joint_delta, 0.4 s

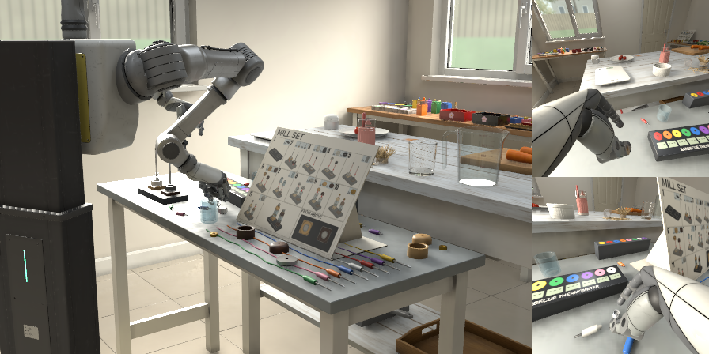R joints 90 26 -124 123 -126 93 39, 443 -194 34, 48 8 -87, 16 -99 0, 16, tips 15 28 135, 16 73 136, 7 47 81, -11 44 72. L joints 65 46 -62 97 78 -45 42, 699 31 192, -24 -44 -87, -88 48 0, 16, tips 15 -28 134, 16 -74 136, 6 -47 80, -11 -43 71. Torso joints 724. Base. Camera -1281 -1116 529, 89 39 -22, 40 -92 0

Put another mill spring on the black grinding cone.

R483492493480487495498499t500500500i499500500m500500500r500500500 L500500500501500500500499t500500500i500500500m500500500r500500500 B500500500
